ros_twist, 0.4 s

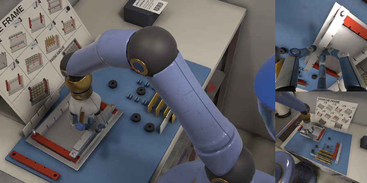R 483 -47 873, -9 0 -100, 99 -7 -9, 13, tips 0 -22 146, 7 8 142, -6 8 142. Base. Camera 6 505 1912, 31 -55 -78, -88 -48 -2

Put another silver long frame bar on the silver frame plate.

twist: {linear: {x: 0.001, y: -0.003, z: -0.009}, angular: {x: 0.00, y: 0.00, z: 0.00}}
gripper: {position: 0.000}
thumb: {thumb_x: 0.000, thumb_y: 0.000, thumb_z: 0.000}
index: {index_x: 0.000, index_y: 0.000, index_z: 0.000}
middle: {middle_x: 0.000, middle_y: 0.000, middle_z: 0.000}
cmd_vel: {linear: {x: 0.000, y: 0.000}, angular: {z: 0.000}}
